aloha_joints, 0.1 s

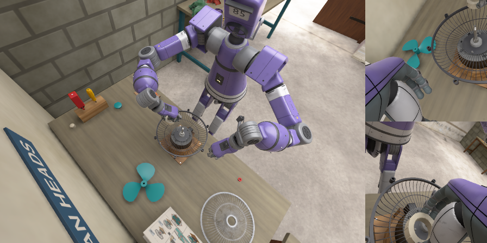R joints 81 26 -71 84 108 -92 -79, 403 -30 242, 0 0 -100, -72 70 0, 46, tips 15 15 124, 24 76 126, 6 75 125, -10 43 56. L joints 46 65 -22 120 76 -91 6, 379 277 286, -22 14 -97, -80 54 26, 46, tips 15 -16 124, 24 -77 126, 6 -77 126, -10 -40 66. Torso joints 524. Base. Camera 745 309 1040, -41 -30 -86, -70 71 8
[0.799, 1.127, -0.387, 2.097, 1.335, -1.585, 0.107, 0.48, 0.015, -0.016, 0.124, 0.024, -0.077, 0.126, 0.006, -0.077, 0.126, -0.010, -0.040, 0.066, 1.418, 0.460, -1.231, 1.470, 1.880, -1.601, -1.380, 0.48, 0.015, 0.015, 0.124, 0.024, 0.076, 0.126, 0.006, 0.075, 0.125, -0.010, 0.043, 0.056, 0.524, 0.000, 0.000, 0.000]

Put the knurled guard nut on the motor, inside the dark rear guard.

[0.799, 1.128, -0.385, 2.100, 1.336, -1.585, 0.109, 0.48, 0.015, -0.016, 0.124, 0.024, -0.077, 0.126, 0.006, -0.077, 0.126, -0.010, -0.040, 0.065, 1.446, 0.298, -1.260, 1.404, 1.872, -1.629, -1.400, 0.32, 0.017, 0.040, 0.119, 0.023, 0.063, 0.123, 0.006, 0.063, 0.122, -0.010, 0.042, 0.056, 0.523, 0.000, 0.000, 0.000]
